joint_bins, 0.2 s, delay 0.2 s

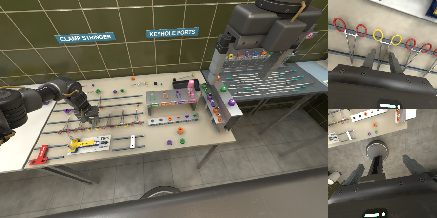R joints 145 35 -89 129 -84 55 -171, 328 -205 522, 0 0 -100, 0 -100 0, 110. L joints 78 28 -111 55 -62 6 121, 609 355 23, 0 0 -100, -2 100 0, 38. Torso joints 830. Base. Camera 125 -11 698, 61 -9 -79, -14 -99 0

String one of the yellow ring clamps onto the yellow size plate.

128 128 128 128 128 128 128 255 128 128 128 128 128 128 128 38 128 128 128 128
